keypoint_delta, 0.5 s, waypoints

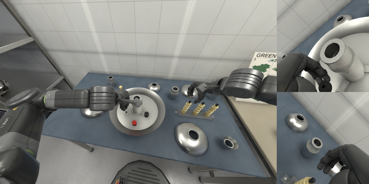R 281 390 309, 0 100 0, -8 0 100, 34, tips 15 22 125, 24 71 125, 7 71 125, -10 40 66, -21 39 59. L -80 407 274, 0 100 1, -16 1 -99, 16, tips 14 -30 124, 24 -60 126, 7 -63 125, -10 -42 56, -22 -42 51. Base. Head 10 39. Camera 556, -2 74 68, 100 3 0

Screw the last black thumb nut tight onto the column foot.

R499500500500500504501500496t500500500i500500500m500500500r500500500l500500499 L501508496502499513498499484t502487497i499507498m500505498r500500500l500500500 B500500500
